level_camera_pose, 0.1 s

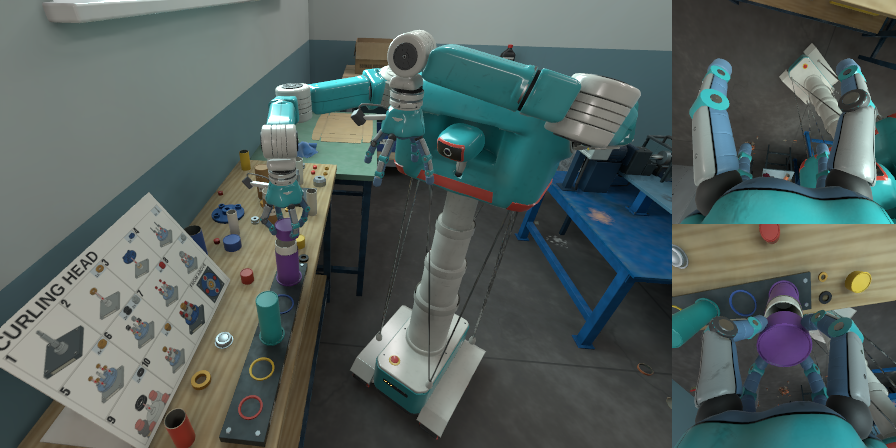R -109 478 676, 0 100 0, 86 0 51, 52, tips 0 -32 122, 33 0 122, 0 33 123, -32 0 123. L 131 308 647, 0 100 0, -77 0 63, 126, tips 0 73 123, 73 0 123, 0 -73 123, -73 0 123. Base. Camera 663, 1 57 82, 100 -2 0
R473620419500600500586500551052t500500500i500500500m500500500r500500500 L533577412500600500423500563126t500500500i500500500m500500500r500500500 B500500500

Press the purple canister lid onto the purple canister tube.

R473620419500600500586500551037t500513496i481500493m500480493r520500493
